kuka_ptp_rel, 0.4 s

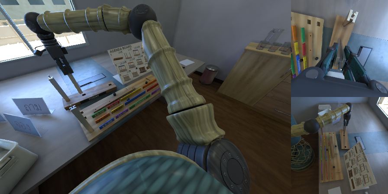R joints 121 16 67 73 -58 -87 -42, 849 17 245, 0 0 -100, 100 3 0, 19. Torso joints 443. Camera 117 -49 545, 58 -43 -69, -59 -81 0

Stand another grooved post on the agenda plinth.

PTP_REL {A1 -0.40, A2 -0.03, A3 -0.41, A4 0.02, A5 -0.12, A6 0.69, A7 0.08}
GRIP(0.3)
